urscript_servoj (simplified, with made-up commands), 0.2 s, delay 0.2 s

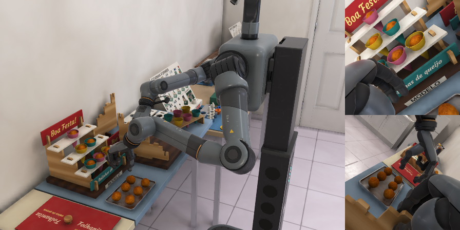R joints 48 24 -64 98 77 -50 -31, 444 162 129, -3 19 -98, -14 97 20, 3, tips 17 39 122, 25 59 124, 6 58 123, -13 57 121. L joints -29 41 3 131 27 -60 19, 410 378 112, -1 0 -100, -100 -3 1, 46, tips 16 -15 124, 26 -78 125, 6 -78 124, -13 -40 67. Torso joints 742. Base. Camera -256 1287 837, 40 -81 -42, -90 -44 -1
right: servoj([0.8461, 0.4243, -1.1167, 1.7115, 1.3397, -0.8757, -0.5468])
right: rq_move(247)
right: set_thumb([0.017, 0.039, 0.122])
right: set_index([0.025, 0.059, 0.124])
right: set_middle([0.006, 0.058, 0.123])
right: set_ring([-0.013, 0.057, 0.121])
left: servoj([-0.5097, 0.7094, 0.0491, 2.2791, 0.4787, -1.0503, 0.3394])
left: rq_move(133)
left: set_thumb([0.016, -0.015, 0.124])
left: set_index([0.026, -0.078, 0.125])
left: set_middle([0.006, -0.078, 0.124])
left: set_ring([-0.013, -0.040, 0.067])
set_torso([0.742])
set_base([0.000, 0.000, 0.0000])

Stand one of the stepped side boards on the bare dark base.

right: servoj([0.8221, 0.4269, -1.1234, 1.7093, 1.3244, -0.8477, -0.5593])
right: rq_move(255)
right: set_thumb([0.018, 0.048, 0.119])
right: set_index([0.025, 0.053, 0.122])
right: set_middle([0.006, 0.056, 0.122])
right: set_ring([-0.013, 0.055, 0.120])
left: servoj([-0.5107, 0.7092, 0.0497, 2.2796, 0.4789, -1.0498, 0.3391])
left: rq_move(132)
